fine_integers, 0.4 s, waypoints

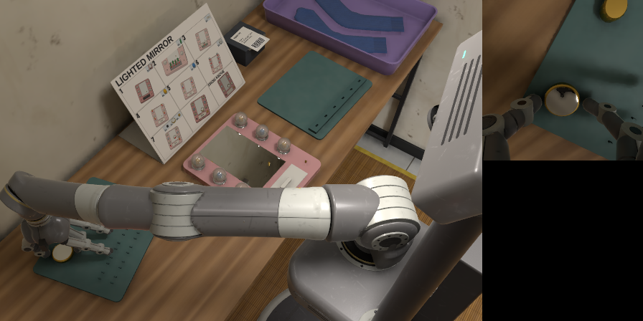R 696 404 35, 0 0 -100, -65 -76 0, 61, tips 0 -43 176, 30 125 157, 0 41 178, -30 124 157. Base. Camera -56 546 1270, 38 -44 -81, -76 -65 0
69606,40359,3490,-29422,10878,-2,6055,0,-4317,17606,3034,12502,15654,0,4068,17796,-3034,12444,15701,0,0,0

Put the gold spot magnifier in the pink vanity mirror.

69632,40401,3116,-29397,10827,13,3597,0,-3426,17595,3034,11902,16154,0,2942,17638,-3034,11844,16201,-4,1,4
